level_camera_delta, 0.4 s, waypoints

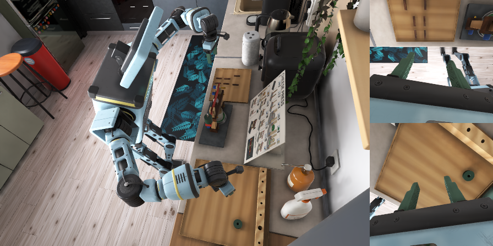R 10 981 341, 17 98 10, 52 0 -85, 54. L 9 873 1057, 0 100 0, -45 0 -90, 70. Base. Camera 2028, -14 81 57, 99 17 0

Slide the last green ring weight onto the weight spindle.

R531588377499508500500 L500500500500500500500
